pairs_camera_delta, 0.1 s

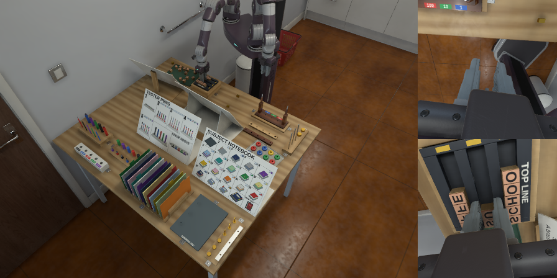R -39 -419 2080, 5 64 76, -62 62 -48, 19. L 341 -403 1813, 4 63 77, -70 -54 48, 23. Base. Camera 1420, -3 -64 -77

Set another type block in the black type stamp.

R: position x=-1 y=+0 z=+0 rotation rx=+0.1 ry=-0.1 rz=+0.1 grip=+10 | L: position x=+0 y=+0 z=+0 | base forward=+0 left=+0 turn_left=+0.0
